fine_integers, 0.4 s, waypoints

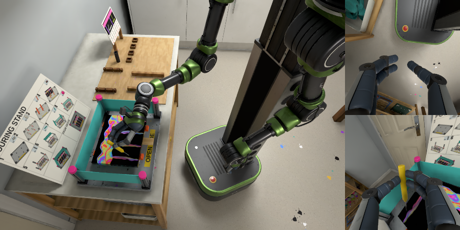R 643 56 1020, 87 37 -32, 30 -92 -26, 7, tips 0 -11 144, 12 12 146, -12 13 146. L 147 224 672, 4 0 -100, -100 0 -4, 20, tips 0 19 145, 12 -18 146, -12 -18 146. Base. Camera 565 503 1748, -20 -54 -82, -93 37 -2
64311,5650,101961,-22728,-1443,-15467,663,0,-1115,14378,1152,1248,14632,-1151,1268,14618,14718,22369,67224,-21989,21988,-499,1977,0,1911,14533,1152,-1776,14646,-1151,-1776,14646,0,0,0

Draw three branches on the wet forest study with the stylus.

64422,6241,99226,-22714,-1484,-15362,0,0,1590,12827,1152,-1440,13142,-1151,-1431,13119,14712,22361,67227,-21984,21983,-497,1985,0,1958,14613,1152,-1763,14696,-1152,-1763,14696,-5,-18,-1
